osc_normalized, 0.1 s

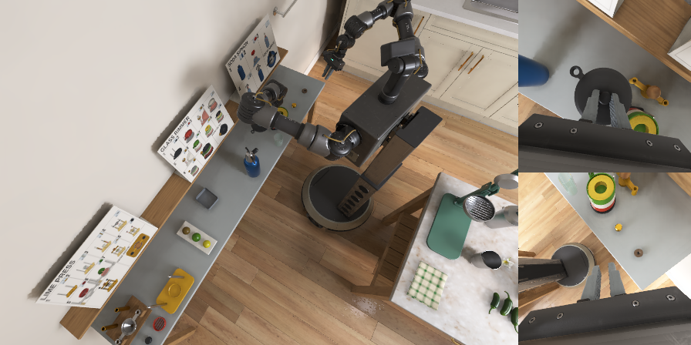R 449 -172 1044, 9 42 -91, 98 -21 0, 15. L 529 271 981, 30 22 -93, 59 -81 0, 20. Base. Camera -133 793 2250, 32 -22 -92, -69 -72 -7

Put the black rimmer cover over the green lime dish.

[0.000, 0.000, 0.000, 0.000, 0.000, 0.000, 0.73, -0.019, -0.168, -0.045, 0.002, -0.001, -0.011, 0.99, 0.000, 0.000, 0.000]
